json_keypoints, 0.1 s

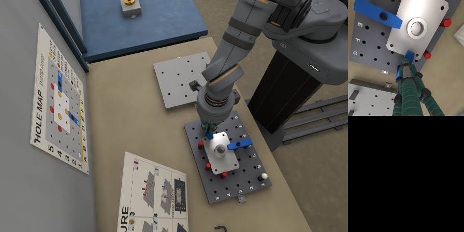R 541 37 942, 0 0 -100, 70 71 0, 11. Base. Camera 792 233 1606, -24 -41 -88, -82 57 -4
{"arm": {"points": [540.4, 37.0, 1062.4, 529.7, 26.3, 942.4, 551.6, 48.6, 942.5]}, "base": [0.0, 0.0, 0.000]}

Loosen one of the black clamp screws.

{"arm": {"points": [540.1, 38.0, 1063.4, 524.4, 22.2, 943.3, 556.3, 54.7, 943.5]}, "base": [-0.2, 0.0, 0.000]}
